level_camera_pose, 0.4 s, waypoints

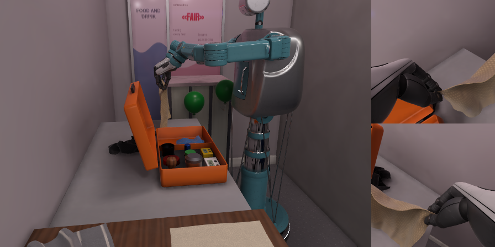R -143 269 1614, 3 98 -21, -99 0 -14, 0, tips 14 40 125, 22 50 126, 4 50 126. L -117 269 1419, -3 98 21, 99 0 14, 0, tips 15 -38 125, 22 -49 125, 5 -47 125. Base. Camera 1340, 0 31 95, 100 0 0
R464567653503598479401500486000t500500500i500500500m500500500 L471567605497598521599500514000t500500500i500500500m500500500 B500500500

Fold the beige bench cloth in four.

R462567653503598481401501486000t502515495i499491496m500496498 L469567604497598519599500514000t501486495i498508496m500504498
